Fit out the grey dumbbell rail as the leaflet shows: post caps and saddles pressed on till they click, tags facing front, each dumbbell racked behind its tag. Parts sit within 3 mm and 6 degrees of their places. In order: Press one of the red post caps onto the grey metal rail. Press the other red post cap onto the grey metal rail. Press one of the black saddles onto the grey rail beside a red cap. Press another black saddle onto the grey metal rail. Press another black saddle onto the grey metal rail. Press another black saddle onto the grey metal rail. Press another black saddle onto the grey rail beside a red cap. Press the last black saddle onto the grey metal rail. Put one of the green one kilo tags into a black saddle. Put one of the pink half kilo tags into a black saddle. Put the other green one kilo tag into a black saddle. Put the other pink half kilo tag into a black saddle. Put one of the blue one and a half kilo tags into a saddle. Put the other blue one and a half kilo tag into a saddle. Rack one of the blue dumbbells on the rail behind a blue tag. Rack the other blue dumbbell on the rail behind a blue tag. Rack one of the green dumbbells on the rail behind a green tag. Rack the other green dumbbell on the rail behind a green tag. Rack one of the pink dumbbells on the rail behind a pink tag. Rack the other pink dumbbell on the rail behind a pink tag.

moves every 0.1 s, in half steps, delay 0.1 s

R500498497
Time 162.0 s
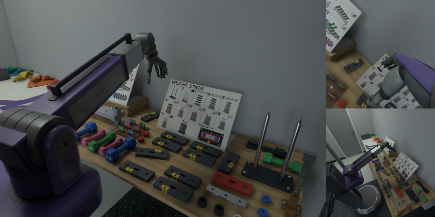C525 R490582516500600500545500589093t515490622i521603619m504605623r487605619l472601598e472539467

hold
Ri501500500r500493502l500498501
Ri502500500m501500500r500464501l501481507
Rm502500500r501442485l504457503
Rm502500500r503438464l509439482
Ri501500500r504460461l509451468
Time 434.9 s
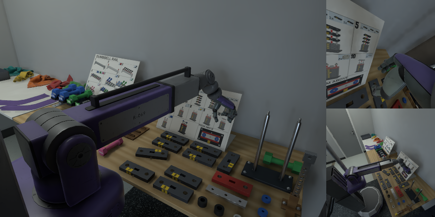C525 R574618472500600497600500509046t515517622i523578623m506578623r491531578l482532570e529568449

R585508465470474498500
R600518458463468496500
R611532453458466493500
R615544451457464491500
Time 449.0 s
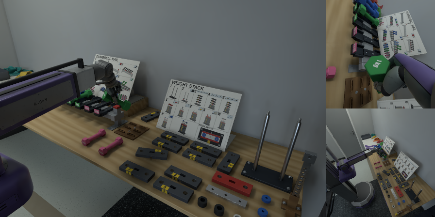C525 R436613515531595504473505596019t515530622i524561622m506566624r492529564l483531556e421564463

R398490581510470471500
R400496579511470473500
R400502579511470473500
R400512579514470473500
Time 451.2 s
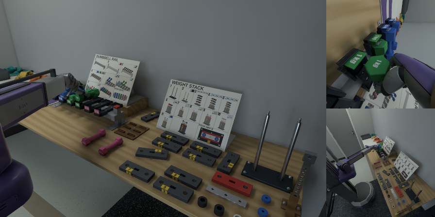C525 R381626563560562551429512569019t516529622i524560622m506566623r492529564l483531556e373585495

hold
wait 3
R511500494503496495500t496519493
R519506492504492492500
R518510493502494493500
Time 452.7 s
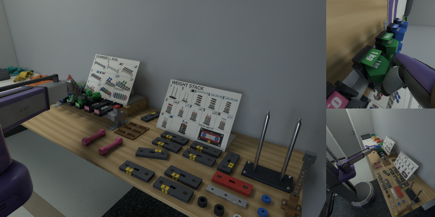C525 R384632562560559554427514567019t515529622i523560622m507566623r492529564l483531556e375592494

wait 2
R503500497t498514495i499495499m500491497
R503498497t499505499i500498500m500497499r500500499
Rt500499500i500501500m500501500r500500499l501500500
R502498499r499500500l499500500
Ri500501500m500501500r499500500l499500500
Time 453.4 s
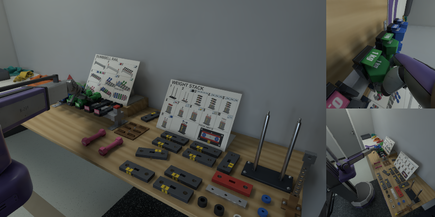C525 R384633562560559554427513567021t516527623i523560622m507566623r492529564l483531556e376592494

Rt498500499i500502500m500502500r500501500l500500501
Rt498498499i500504500m500504500r501500500l501500500
Rt499495499i501511500m500506500r500500503l501500504
Rt499491500i501518500m500508500r499501507l500500504
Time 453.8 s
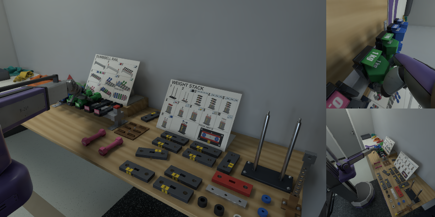C525 R384633562560559554427514567025t514525622i523561622m507569623r492529565l483531556e375592494

Rt500494500i501520499r499501506l500501509
Rt501497500i501514499l500500505
Rt501500500i500501500r500501503l500501508
Ri500496501r500501503
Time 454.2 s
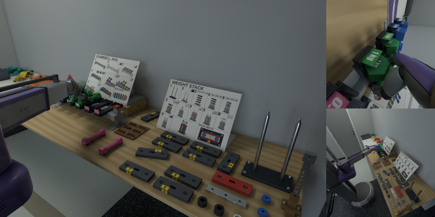C525 R384633562560559553427514567045t515519622i524581622m507576623r492530572l483531564e375592494

Rr500501503l500501506
Rr500501503
Rt500501500m500498499r500500502l500501503
R500490497
R500480497t501509498i500495500m499494498r500499499l500501500
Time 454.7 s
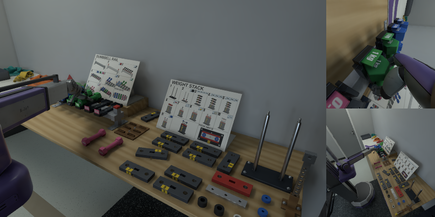C525 R384633562560559553427514567043t515519622i524577623m507576623r492532578l482532569e375592494

R503462495t500502500i500498500m500499500r499500500l500500501
R505444491498498501500t500507499i500497500m500497500r500500499l501500500
R510436474495498507500t499497501i500501500m500502501r499500500l500500501
R516436456492498512500r500500499
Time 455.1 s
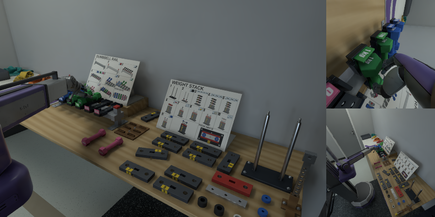C525 R384626562560560553427514567035t515523621i524574623m506573622r491531578l482532570e376586493

R527450434484498518500r500499500
R536464414478496523500r501500500
R543482398474496529500
R547494387471496531500
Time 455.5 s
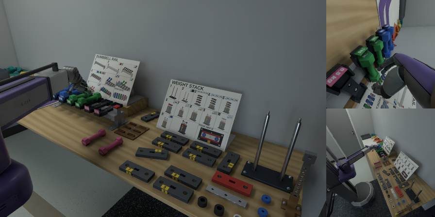C525 R388617549551571548424512564038t515521622i524574623m506574623r491531578l482532570e384574485

R550508381470496532500r499500500
R551524379467496532500
R552546380467496532500
R550566381466496531500
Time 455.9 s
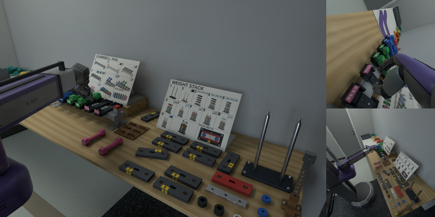C525 R397619526533588534420507559038t515521622i524574623m506574623r491531578l482532570e400571470

R550580384466496531500
R548586388467496529500
R543582403471496524500
R534572421475496520500
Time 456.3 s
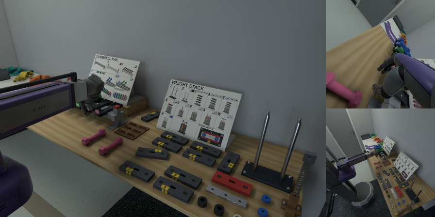C525 R406634502512598514417502556038t515521622i524574623m506574623r491531579l481532570e416581459

R524552444480498514500
R517534463486498509500
R508518481
R504506492
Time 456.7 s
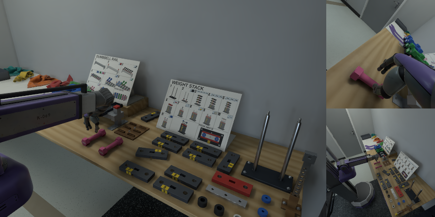C525 R410645489501600501416500554038t515521622i524574623m506574623r491531579l481532570e425591454

hold
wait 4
R499500498
hold
R500500500
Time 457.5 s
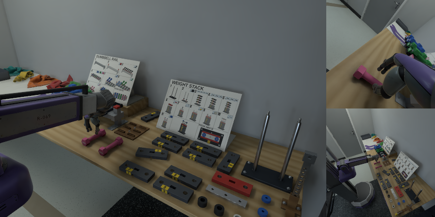C525 R411646488501600500415501553038t515521622i524574623m506574623r491531579l481532570e425591454

R502500499
hold
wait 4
R503506500
R504516502
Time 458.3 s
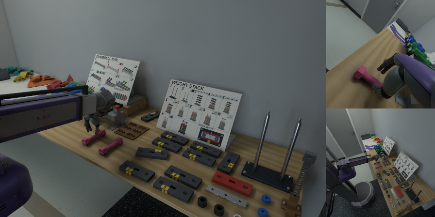C525 R411647488501600500415501553038t515521622i524574623m506574623r491531579l481532570e425592454

R504528502
R502532499
R502528499501500502500
R500522497
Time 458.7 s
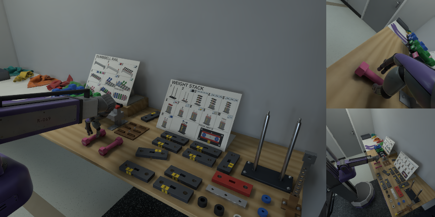C525 R411653489501600500415500553038t515521622i524574623m506574623r491531579l481532570e426596455

R502512499
hold
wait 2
Rt500504500i500498500m500497500
Rt500507500i500494500m500493500
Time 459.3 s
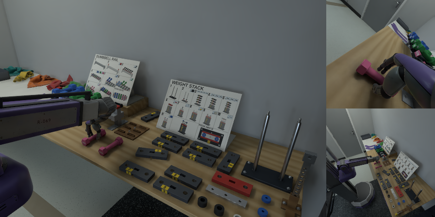C525 R411655489500600501415500553038t515521622i524574623m506574623r491531579l481532570e426599455

Rt500510500i500491500m500490500
Rt500511500i500489500m500489500
Rt500510500i500489499
Rt500498500i500496500m500495500
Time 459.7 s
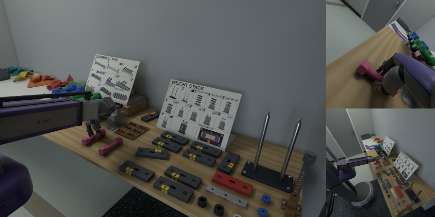C525 R411655489500600501415500553019t515530623i524564623m506564623r491531579l481532570e426599455

Rt501504498i500499500m500497499r500500499
Rt502512495i499496499m500494497r500499497l501500498
Rt502519493i499493498m500492496r501499496l502499496
Rt502520493i498492498m499491496r501499496
Rm499490496r500499496l502500496
Rr500499496l502500496
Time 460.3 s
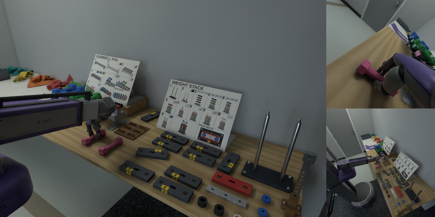C525 R411655489500600501415500553017t515531622i524563623m507563623r492530575l483531567e426599455

Ri499492498r500499496
Rr500499496l501499496
Rr500499496l500499496
hold
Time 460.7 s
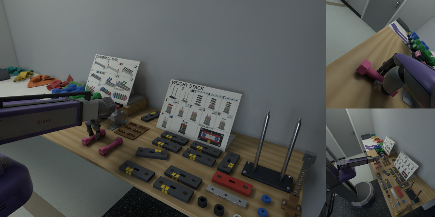C525 R411655489500600501415500553017t515531622i523563623m506563623r492529571l484531562e426599455

R499490498r500499496l500500497
R499478498r500499496
R500458497
R502440499r500500497l500501499
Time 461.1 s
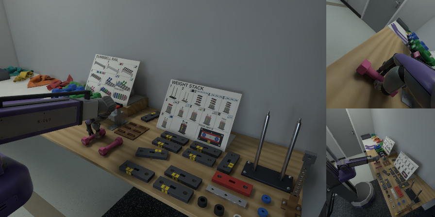C525 R411653489500600500415500553017t515531622i523563623m506563623r492528567l483530558e426598455

R501420504
R503410513
R505404532r500501498
R509408552
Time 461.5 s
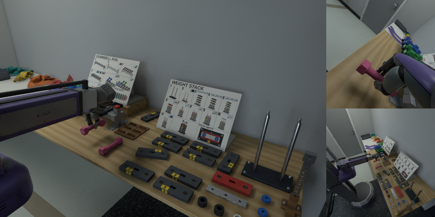C525 R412637491500600501416500554017t515531622i523563623m506563623r492528565l483531557e426586455

R512418575
R517430594
R518450611500500500500
R521468617
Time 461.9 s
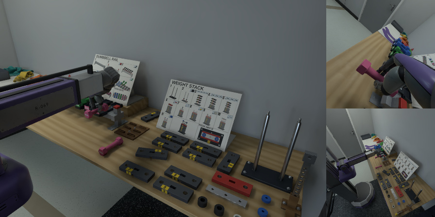C525 R414622507500600500415500553017t515531622i523563623m506563623r492529565l483531556e429573470

R519488616
R519500609502502499500
R516514593
R514520574
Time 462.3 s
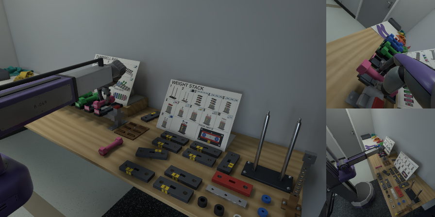C525 R418621531501600499416501554017t515531622i523563623m506563623r492529565l483531556e434570493

R508518548
R504512527
R502502512
Rt501518494r500500498
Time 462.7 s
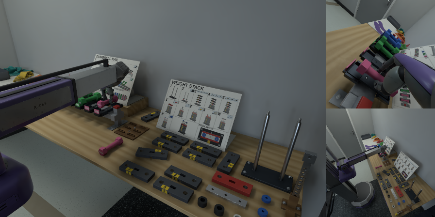C525 R420625540501600500416501554017t515531622i523563623m506563623r492529565l483531556e436574505

hold
hold
hold
hold
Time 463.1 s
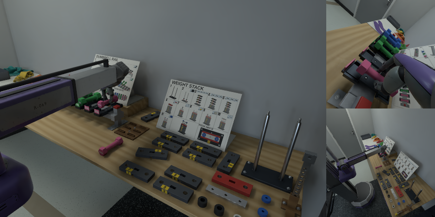C525 R420625541501600500416501554017t515531622i523563623m506563623r492529564l483531556e436574505

hold
R502494496
hold
hold
R500494497
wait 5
R502506496
R502518496501502502500
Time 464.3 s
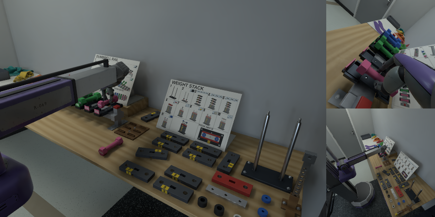C525 R420625540501600500416501554017t515531622i523563623m506563623r492529564l483531556e436574505

R502524496
R500522497
R500516497
R500510497
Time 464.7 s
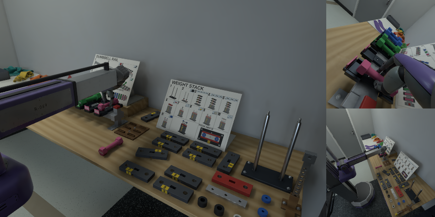C525 R420630540500600500416500555017t515531622i523563623m506563623r492529564l483531556e436579504

R500504497
R500500497
hold
hold
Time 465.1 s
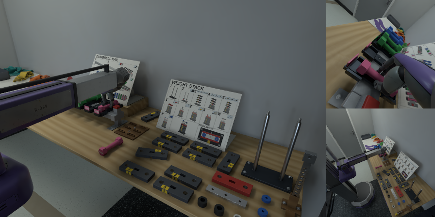C525 R420632540500600500416500555017t515531622i523563623m506563623r492529564l483531556e436580504

hold
R502500499t500509497i500496499m500495498r500500499
Rt501500500i500499500m500499500r500500499
R502500496t500499500i500501500m500501500r499500500
R502500496t500499500r499500500
Rt500499500i500501500m500501500r500500499
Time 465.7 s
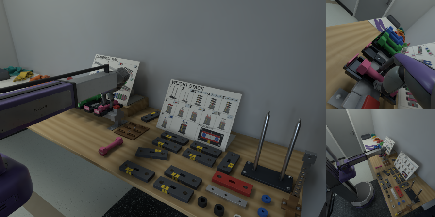C525 R420633540500600501416500555019t515530622i524564623m506564623r492529564l483531556e436581504

Ri500501500m500501500r500500499
Rt500495500i500505500m500505500r500500501
Rt500492500i500509500m500509499r500501506l500500506
R500490497i500509500l500500509
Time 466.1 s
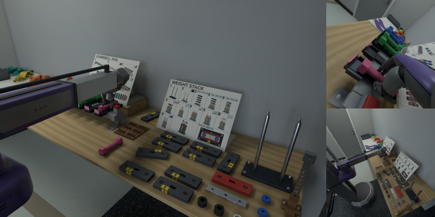C525 R420633540500600500416500555026t515527622i524568623m506567623r492529565l483531557e436581504

R500480497i500505500l499501510
R501464492i500501500r499501507l499501505
R505448481r499502507
R510442461l500501502
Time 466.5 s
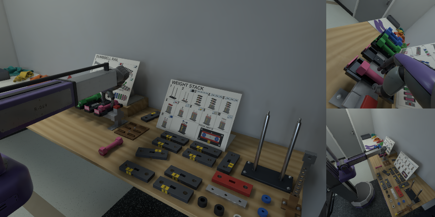C525 R420628539500600500416500555038t515521622i524574623m506574623r492530573l481532566e436578504

R516452438l501500504
R525468413
R530484391l500500503
R531496377502498499500
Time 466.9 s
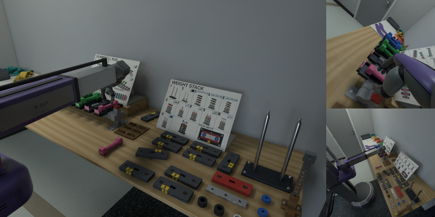C525 R424620526500600501416500555038t515521622i524574623m506574623r491532578l482532569e438570493

R533502370503498497500
R536520367
R535544368496498501500
R536568370
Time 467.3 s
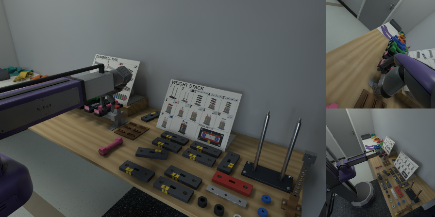C525 R430623500501600503416499554038t515521622i524574623m506574623r491532578l482532570e442571468

R534582377
R530586388
R525578407
R520558432497498500500
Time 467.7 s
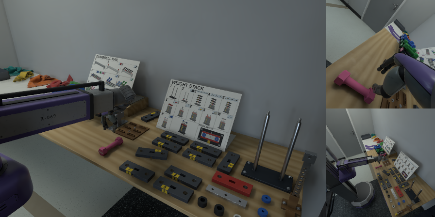C525 R437639476500600502416499554038t515521622i524574623m506574623r491532578l482532570e446584446

R511538457
R505520478497500500500
hold
hold
